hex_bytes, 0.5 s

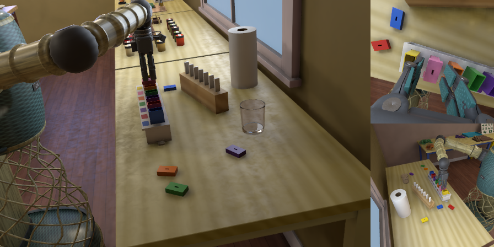R -191 471 1389, -2 100 0, 17 0 -99, 44. Camera 604, -5 45 89, 99 11 0

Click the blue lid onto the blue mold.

A4F45B7027E281585F9A5
